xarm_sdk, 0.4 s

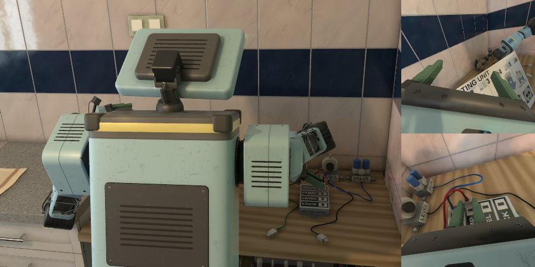R 552 -414 74, -3 -86 -51, -100 4 0, 19. L 506 252 347, 56 -83 -7, -77 -49 -40, 110. Base. Camera -1038 -292 956, 90 18 -39, 17 -98 -6
right.set_servo_cartesian([552.1, -413.6, 74.1, -179.9, -59.3, -92.3])
right.set_gripper_position(149)
left.set_servo_cartesian([506.1, 252.3, 346.6, -99.9, -66.0, -136.9])
left.set_gripper_position(850)
base.move(0.0, 0.0, 0.0)

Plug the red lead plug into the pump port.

right.set_servo_cartesian([552.8, -409.7, 70.7, -179.9, -59.3, -92.2])
right.set_gripper_position(2)
left.set_servo_cartesian([506.2, 252.3, 346.4, -99.9, -66.0, -136.9])
base.move(0.1, -0.1, 0.0)
